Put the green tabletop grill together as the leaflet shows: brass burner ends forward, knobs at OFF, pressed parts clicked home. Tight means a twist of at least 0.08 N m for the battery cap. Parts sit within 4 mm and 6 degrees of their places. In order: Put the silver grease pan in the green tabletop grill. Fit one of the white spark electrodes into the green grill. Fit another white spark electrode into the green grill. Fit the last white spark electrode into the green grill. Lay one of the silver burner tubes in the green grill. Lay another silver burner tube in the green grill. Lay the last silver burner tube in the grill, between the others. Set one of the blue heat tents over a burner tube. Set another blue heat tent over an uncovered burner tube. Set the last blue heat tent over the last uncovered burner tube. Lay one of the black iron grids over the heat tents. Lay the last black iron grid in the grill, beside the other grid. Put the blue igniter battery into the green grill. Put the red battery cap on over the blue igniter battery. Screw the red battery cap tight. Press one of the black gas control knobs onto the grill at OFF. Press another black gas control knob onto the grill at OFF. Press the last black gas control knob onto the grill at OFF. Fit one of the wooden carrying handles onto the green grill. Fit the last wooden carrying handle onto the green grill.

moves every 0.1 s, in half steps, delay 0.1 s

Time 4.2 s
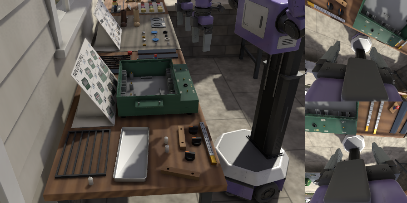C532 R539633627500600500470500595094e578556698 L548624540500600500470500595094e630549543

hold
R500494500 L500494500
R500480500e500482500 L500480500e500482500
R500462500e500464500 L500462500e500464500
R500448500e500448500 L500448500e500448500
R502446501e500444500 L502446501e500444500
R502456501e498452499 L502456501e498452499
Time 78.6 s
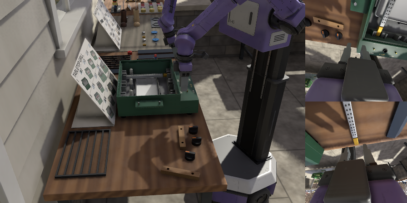C532 R534689665530595502492500600042e544570708 L533666525499600500495500600032e595556525

L600474389
L580480413
L550488445
R499500502
R499500502
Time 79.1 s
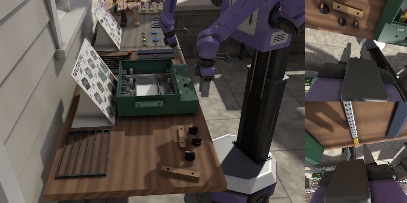C532 R534689665530595502492500600042e544570708 L550661506499600501495499600032e611549514

hold
L503500500
hold
hold
hold
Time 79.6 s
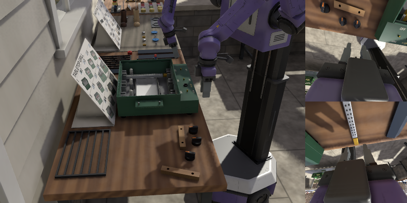C532 R534689665530595502492500600042e544570708 L551661505500600500495500600032e612549514

hold
R487514498
R476532495
R479554495500502500500e470552498
R492570497e468560497
R506572499e472556497
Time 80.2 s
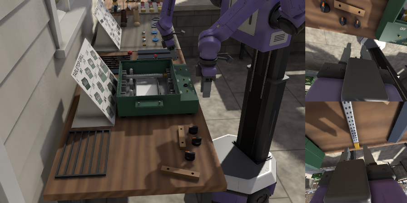C532 R531694664530595502493500600042e541574708 L551661505500600500495500600032e612549514

R512564501e476546495
R512546501e484532495
R510528500e491520499
R506514499
hold
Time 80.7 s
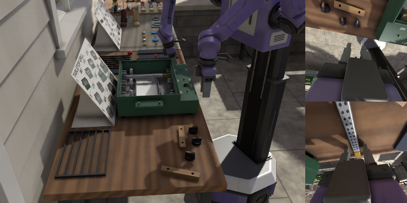C532 R533705664530595502493500600042e536583707 L551661505500600500495500600032e612549514

hold
R500500500500500500460 L500500500
R500500500500500500460
R500500500500500500473
hold
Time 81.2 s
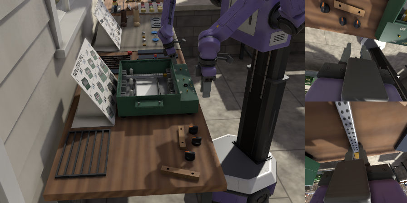C532 R533705664530595502493500600020e536584707 L551661505500600500495500600032e612549514

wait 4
R500468497
R499436492
R492398470e528430498
R487378446e527424487
R482368423e520426475
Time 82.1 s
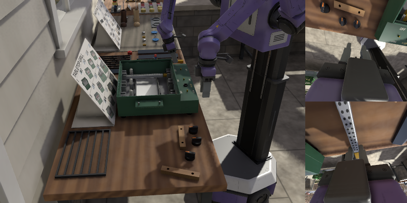C532 R532695662530596502493500600020e538577707 L551661505500600500495500600032e612549514

R478370408e510434463
R474382392e496444448
R471398380500500500500e482454430
R467428365e464468407
R464454351e452482386
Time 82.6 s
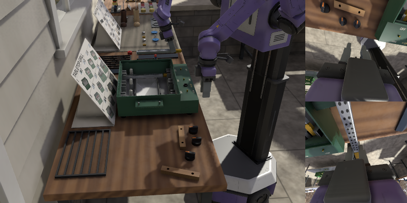C532 R526669639529596503493499600020e538562695 L551661505500600500495500600032e611549514

R464476341e446496373
R463486335497502500500e451508366
R463488335e460516365
R463490335e468524366
R463490335e476530366
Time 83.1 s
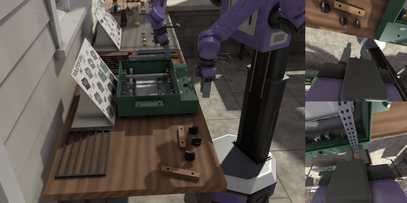C532 R519665610530595503494499600020e530562673 L551661505500600500495500600032e612549514

R463494340e483540369
R467512361e487550382
R473534387
R484556427
R491566461499502502500
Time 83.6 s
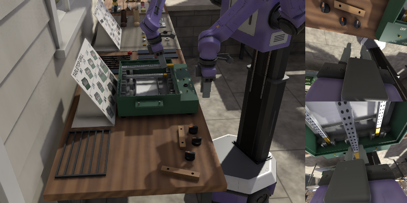C532 R512669580530595503494499600020e526573644 L551661505500600500495500600032e612549514

R495552486
R497530498
hold
hold
hold
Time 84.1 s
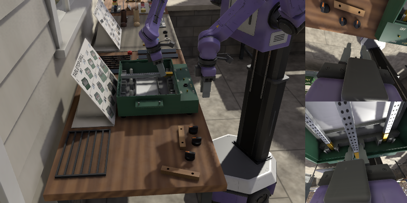C532 R511675578530595502495500600020e525577641 L551661505500600500495500600032e612549514

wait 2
R500476500
R500454500
R500440500500500497500
R502446501499500494500
R502480501500500490500
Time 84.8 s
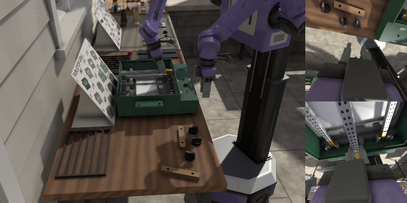C532 R511670578530595502495500600020e526574642 L551661505500600500495500600032e612549514

R502518501500500490500e488528499
R500546500
R500554500501500496500
R500540500
hold
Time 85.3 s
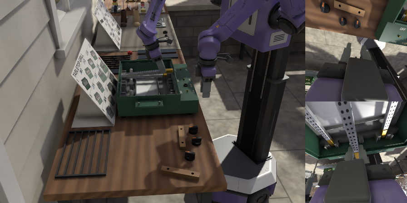C532 R511672578536593502495500600020e524578642 L551661505500600500495500600032e612549514

hold
hold
hold
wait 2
R500502500
R502508501
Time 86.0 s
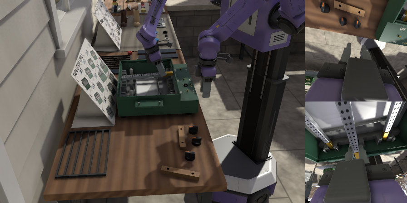C532 R511675579536593502495500600020e524580642 L551661505500600500495500600032e612549514

R502516501
R500522500
R500518500
hold
hold
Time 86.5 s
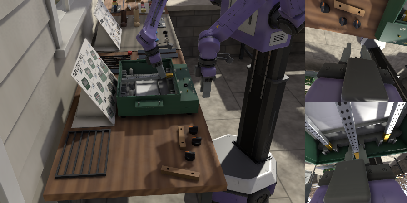C532 R511678579536593502495500600020e524582641 L551661505500600500495500600032e612549514

hold
R500500500
hold
R500514500
R500536500
R500558500
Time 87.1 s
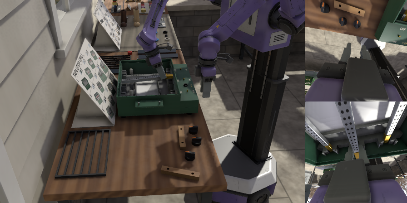C532 R512681579536593502494500600020e523583640 L551661505500600500495500600032e612549514

R500568500
R499560502
R499538502
hold
hold
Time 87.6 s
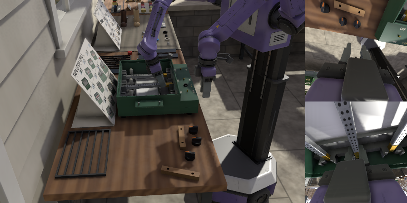C532 R511691579535594502494500600020e523589638 L551661505500600500495500600032e612549514

hold
hold
R503500500500502497512
hold
hold
R500500500501500498500
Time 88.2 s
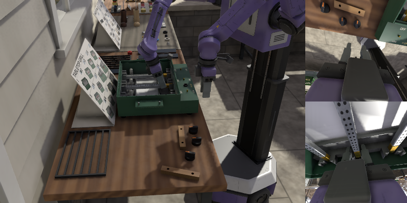C532 R512691579535594502495500600032e523589637 L551661505500600500495500600032e612549514

hold
hold
R500494500e497502508
R500464503
R500432510
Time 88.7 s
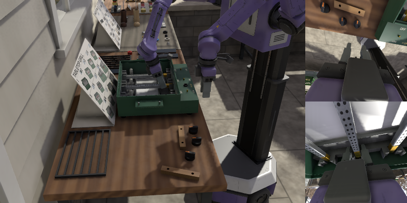C532 R512691579536593502495500600032e523590637 L551661505500600500495500600032e612549514

R504412542499500504500
R511412580498500506538
R517426623499500509500e511404619
R520438650500500510500e519412637
R523452667500500510500e529424647
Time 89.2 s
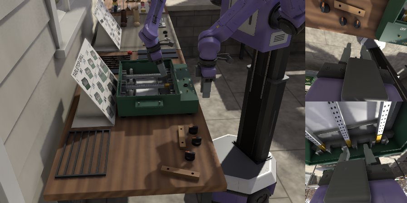C532 R513675592532595501495500600070e524571656 L551661505500600500495500600032e612549514

R525462671500500510500e542436651
R526480672502500511500e550454650
R528496673502498511500
R527514675502498511500
R527526675502498511500e569500636
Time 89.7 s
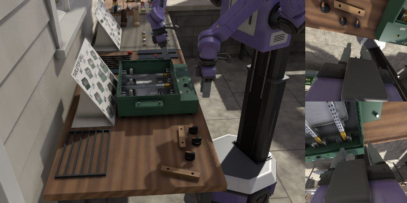C532 R517669623524597501495500600070e532562681 L551661505500600500495500600032e612549514

R526534672502500511500
R527538670500500510500e584494602
R529538669500500510500e582466557
R529538669502498511500e568438505
R526536672502498514500e548430471
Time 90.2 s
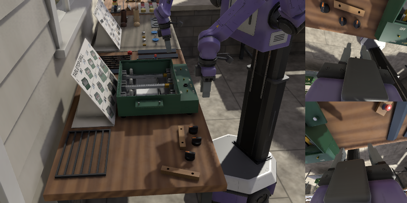C532 R523676662516599499495501600070e551558705 L551661505500600500495500600032e612549514

R524536675502500514500e531442463
R522534678502500514500e520464475
R520534680502500514500e512486494
R520534680502500514500e506502509
R521534676502500514500e500516520
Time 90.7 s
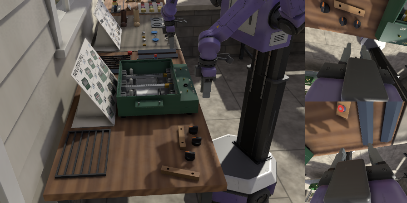C532 R527683692508600499494501600070e556551702 L551661505500600500495500600032e612549514

R519530654503500512500e498522523
R516522625e496522519
R510514579504500505500e496514512
R505506541
hold
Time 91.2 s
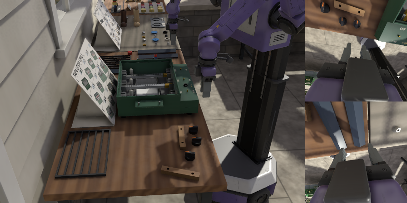C532 R531689721501600499494501600070e556555707 L551661505500600500495500600032e612549514

R501500506
hold
hold
hold
hold
hold
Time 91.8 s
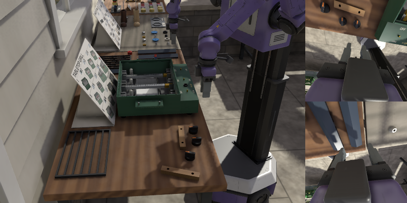C532 R531689723500600500494500600070e556556707 L551661505500600500495500600032e612549514

R480510498
R462526497e462526495
R455550497
R462570497
R477576498
R490572500
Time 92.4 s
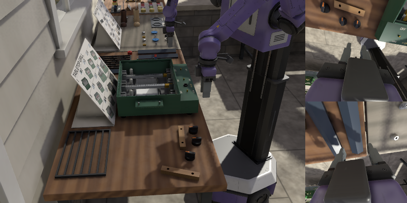C532 R524698722501600500494500600070e547565708 L551661505500600500495500600032e612549514

R497552500
R500534500
hold
hold
hold
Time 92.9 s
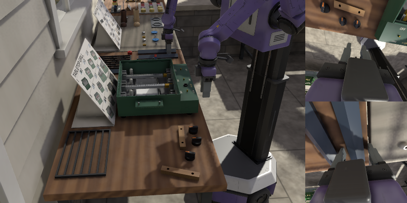C532 R524706722500600500494500600070e544571709 L551661505500600500495500600032e612549514

R500500500500502500460
R501500498500502500460
R500500500500500500460
R500500500500500500460
R500500500500500500490
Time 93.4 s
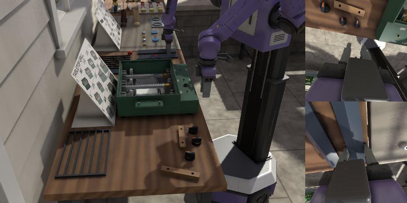C532 R524707722500600500495500600048e544571709 L551661505500600500495500600032e612549514

R500500500500500500490
R500500500500500500490
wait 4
R501468496
R499436484
R493416448
R490416409
R485426371
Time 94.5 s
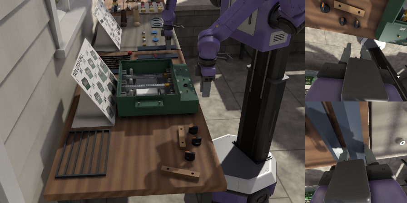C532 R523696716500600500495500600048e545561703 L551661506500600500495500600032e612549514

R482438351
R480446340
R482448337
R482448337
R483448335
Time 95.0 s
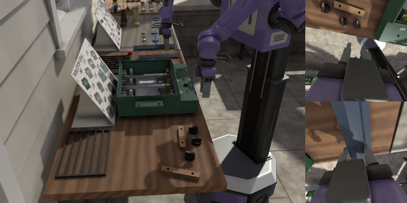C532 R519685688501600501495499600048e543551683 L550661505500600500495500600032e612549514

R482448334
R481448336
R479448334
R479448334
R480450333
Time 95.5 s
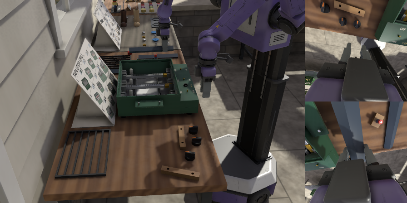C532 R514673651501600501495499600048e549542654 L551661505500600500495500600032e612549514

R479454332
R480462330
R479472332
R481496348
R484520372
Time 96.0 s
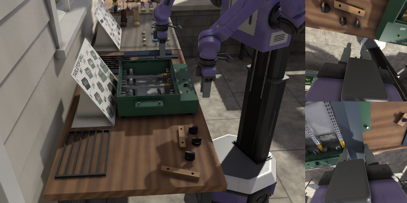C532 R510667618501600501495499600048e555543635 L551661505500600500495500600032e612549514

R489548416
R492562453
R495550479
R496528492
hold
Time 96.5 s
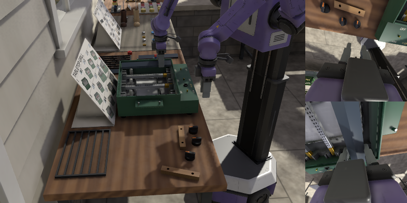C532 R509676607501600501495499600048e551551628 L551661505500600500495500600032e612549514

hold
hold
hold
hold
R500502500
R500506500
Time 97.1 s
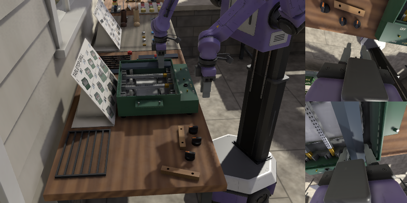C532 R509677607501600500495500600048e550552627 L551661505500600500495500600032e612549514

R500516500
R500522500
R500520500
hold
hold
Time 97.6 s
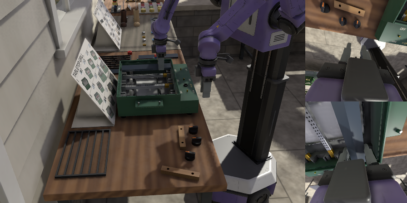C532 R509680607501600500495500600048e548554626 L551661505500600500495500600032e612549514

hold
hold
R502514501
R500528500
R500536500
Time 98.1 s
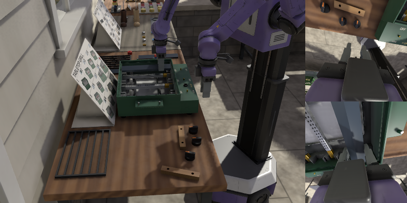C532 R509681607501600500495500600048e548554626 L551661505500600500495500600032e612549514

R500532500
R500520500
hold
R500502500
hold
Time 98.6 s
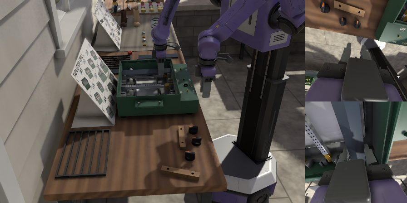C532 R509687607501600500495500600048e545558625 L551661505500600500495500600032e612549514

hold
R500500500500500500512 L516500475
L535500449
L556500415
R503494500 L571500396e566508449
